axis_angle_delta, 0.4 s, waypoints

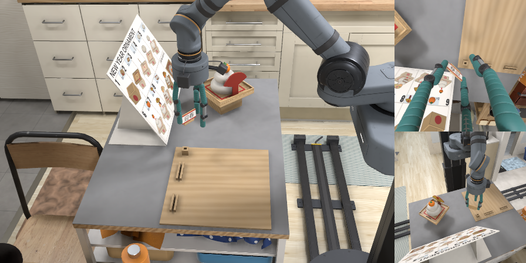R 593 -81 128, 1 0 -100, -77 64 0, 65. Camera 437 951 892, 11 -78 -62, -99 -10 -5

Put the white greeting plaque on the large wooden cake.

position: -0.6 -5.8 2.4; rotation: 0.00 0.00 -1.00 36.8; gripper: 6.3
